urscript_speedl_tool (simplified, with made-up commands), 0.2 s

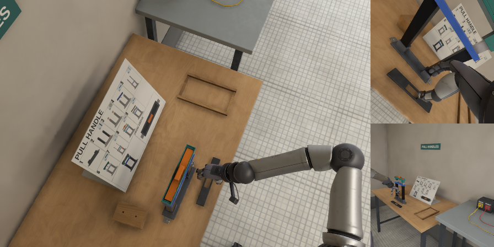R 102 1230 278, -1 100 -2, -94 0 34, 51, tips 12 7 104, 20 71 105, 5 71 105, -8 34 55. Base. Camera 1349, 1 93 37, 100 -1 0

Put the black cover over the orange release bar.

speedl(in_tool([-0.040, 0.000, 0.171, 0.03, -0.06, 0.05]), a=5)
rq_move(92)
set_thumb([0.000, 0.000, 0.000])
set_index([0.000, 0.000, 0.000])
set_middle([0.000, 0.000, 0.000])
set_ring([0.000, 0.000, 0.000])
set_base([0.000, 0.000, 0.00])
